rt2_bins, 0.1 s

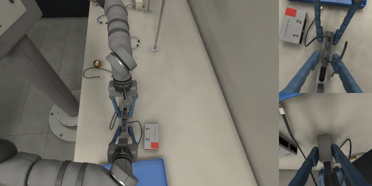R 603 -203 846, -21 69 -69, -96 -29 0, 29. L 584 -143 891, 11 -32 -94, -95 -30 0, 30. Camera 679 -343 1499, -9 45 -89, 96 27 4

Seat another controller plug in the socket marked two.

0 128 128 128 128 128 128 148 126 135 139 128 128 128 193
